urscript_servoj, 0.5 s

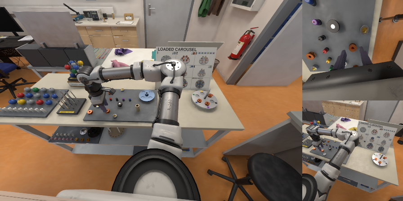R joints 14 103 -92 109 -78 84 -10, 594 310 63, 0 -1 -100, -97 -25 0, 40. Torso joints 615. Base. Camera 248 7 544, 66 5 -75, 8 -100 0
servoj([0.2404, 1.8019, -1.6008, 1.9084, -1.3615, 1.4721, -0.1689])
rq_move(162)
set_torso([0.615])
set_base([0.000, 0.000, 0.0000])

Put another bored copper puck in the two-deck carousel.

servoj([0.2375, 1.7875, -1.6181, 1.9136, -1.3825, 1.4523, -0.1555])
set_base([0.000, 0.000, -0.0002])
